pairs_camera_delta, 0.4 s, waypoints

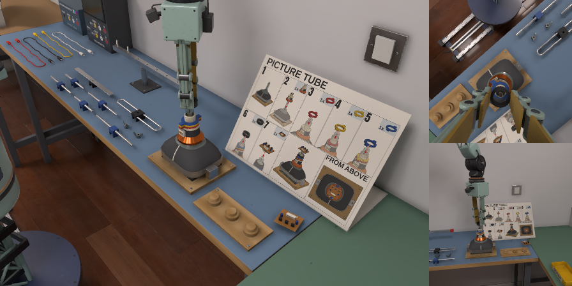R -65 -121 974, 0 80 60, 13 -60 79, 40. Base. Camera 710, 1 -80 -60

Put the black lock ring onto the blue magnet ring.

position x=-1 y=+25 z=+19 rotation rx=+0.0 ry=+0.1 rz=-0.1 grip=-9 | base forward=+0 left=+0 turn_left=+0.0
